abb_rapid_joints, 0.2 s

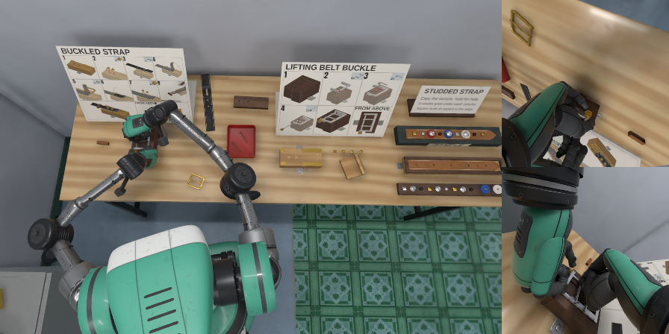R joints 91 0 -63 46 104 -68 -56, 603 152 65, -1 26 -97, -3 97 26, 0, tips 21 44 81, 18 42 122, 6 43 74, -10 40 66, -22 38 60. L joints 81 43 -65 115 52 -92 -64, 560 156 50, 71 48 -52, 11 64 76, 13, tips 16 -27 124, 16 -65 125, 6 -45 64, -10 -41 59, -22 -41 53. Torso joints 169. Base. Camera 121 -187 1149, 28 -5 -96, -16 -99 1
T_ROB_R: MoveAbsJ [90.7,-0.3,-62.8,46.0,103.7,-67.8,-55.7], vmax, fine, tool0;
T_ROB_R: g_MoveTo 0.0;
T_ROB_R: Set_thumb [20.7,43.6,80.7];
T_ROB_R: Set_index [18.3,41.9,121.8];
T_ROB_R: Set_middle [6.0,43.4,74.2];
T_ROB_R: Set_ring [-10.1,40.3,66.2];
T_ROB_R: Set_little [-21.9,38.4,59.9];
T_ROB_L: MoveAbsJ [81.0,43.1,-64.8,114.7,52.4,-92.1,-64.1], vmax, fine, tool0;
T_ROB_L: g_MoveTo 12.7;
T_ROB_L: Set_thumb [16.3,-27.2,124.0];
T_ROB_L: Set_index [15.7,-65.0,124.6];
T_ROB_L: Set_middle [6.4,-44.9,64.4];
T_ROB_L: Set_ring [-9.9,-40.7,58.6];
T_ROB_L: Set_little [-21.8,-40.8,53.1];
Set_torso [169.0];
Set_base [0.0,0.0,0.0];

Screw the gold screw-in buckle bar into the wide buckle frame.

T_ROB_R: MoveAbsJ [90.5,-0.2,-62.9,45.4,103.6,-68.0,-56.3], vmax, fine, tool0;
T_ROB_R: Set_thumb [21.2,43.7,80.7];
T_ROB_R: Set_index [20.1,34.9,118.2];
T_ROB_R: Set_ring [-10.2,39.7,66.2];
T_ROB_R: Set_little [-21.9,38.4,59.8];
T_ROB_L: MoveAbsJ [81.1,42.9,-64.9,114.4,52.5,-92.1,-64.2], vmax, fine, tool0;
T_ROB_L: g_MoveTo 15.3;
T_ROB_L: Set_thumb [15.6,-25.5,124.2];
T_ROB_L: Set_index [14.7,-67.0,125.7];
T_ROB_L: Set_middle [6.4,-43.9,71.4];
T_ROB_L: Set_ring [-9.9,-41.7,63.6];
T_ROB_L: Set_little [-22.0,-39.8,55.1];
Set_base [-0.1,0.1,0.0];
